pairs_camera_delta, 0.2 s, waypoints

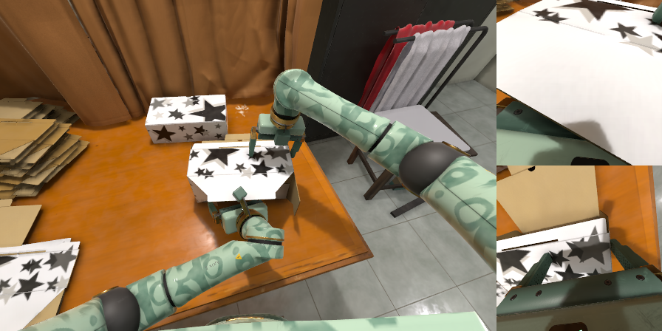R 69 -38 636, -12 60 79, 99 3 13, 110. L -49 98 637, -40 -28 87, 92 -19 35, 110. Base. Head -3 53. Camera 643, 0 -61 -80

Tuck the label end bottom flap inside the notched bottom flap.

R: position x=+0 y=+4 z=+2 rotation rx=+0.1 ry=+0.4 rz=-0.8 | L: position x=+8 y=-6 z=+5 rotation rx=+0.0 ry=+5.6 rz=+7.0 | base forward=+0 left=+0 turn_left=+0.0
